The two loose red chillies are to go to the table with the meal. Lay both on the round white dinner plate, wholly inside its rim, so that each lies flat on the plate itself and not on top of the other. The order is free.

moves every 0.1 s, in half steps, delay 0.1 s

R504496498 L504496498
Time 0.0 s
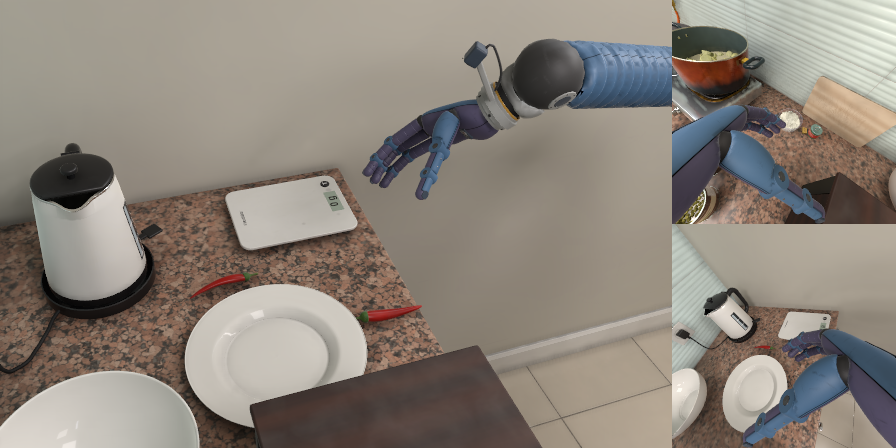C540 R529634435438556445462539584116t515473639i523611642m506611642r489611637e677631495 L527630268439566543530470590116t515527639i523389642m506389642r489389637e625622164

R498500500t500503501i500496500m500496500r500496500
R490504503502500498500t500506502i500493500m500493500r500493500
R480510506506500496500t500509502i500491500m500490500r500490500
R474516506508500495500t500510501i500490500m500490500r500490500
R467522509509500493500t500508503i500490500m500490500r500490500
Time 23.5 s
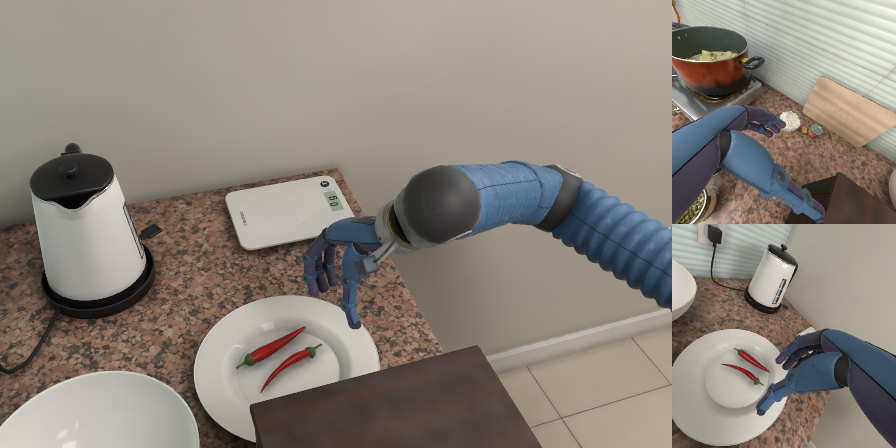C540 R509664407483598487437499577061t515504643i523579642m506579642r489579638e604672478 L527630268439566543530470590116t515527639i523389642m506389642r489389637e625622164

done
